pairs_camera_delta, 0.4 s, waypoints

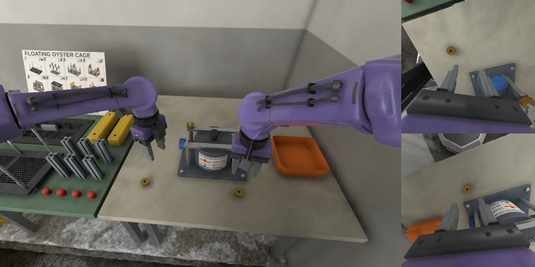R 128 107 525, 0 73 68, -98 -14 15, 46. L -147 56 583, 0 74 67, 50 -58 64, 46. Base. Camera 556, 0 -74 -68

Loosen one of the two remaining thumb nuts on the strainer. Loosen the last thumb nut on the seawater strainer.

R: position x=+1 y=-66 z=-8 rotation rx=-0.4 ry=+45.1 rz=+41.5 | L: position x=+62 y=-68 z=+21 rotation rx=+0.2 ry=+46.9 rz=+42.0 | base forward=+0 left=+0 turn_left=+0.0
